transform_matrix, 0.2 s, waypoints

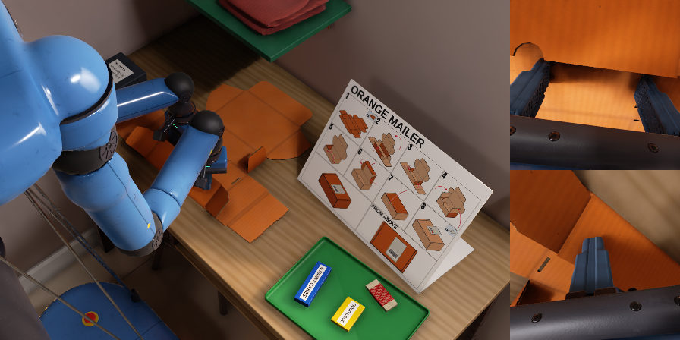R 429 -25 41, 0 9 -100, -79 61 6, 0. L 478 113 15, 2 0 -100, -2 100 0, 94. Base. Camera -181 -870 1381, 42 46 -78, 74 -68 0
right matrix: -0.613 -0.790 0.002 0.429 -0.786 0.610 0.095 -0.025 -0.076 0.057 -0.996 0.041; gripper: 0.000
left matrix: -1.000 -0.016 0.017 0.478 -0.016 1.000 0.000 0.113 -0.017 -0.001 -1.000 0.015; gripper: 0.094
base: 0.000 0.000 0.000

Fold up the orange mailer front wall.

right matrix: -0.739 -0.674 0.000 0.436 -0.673 0.738 0.041 -0.028 -0.028 0.030 -0.999 0.022
left matrix: -1.000 -0.016 0.001 0.476 -0.016 1.000 -0.001 0.114 -0.001 -0.001 -1.000 0.004
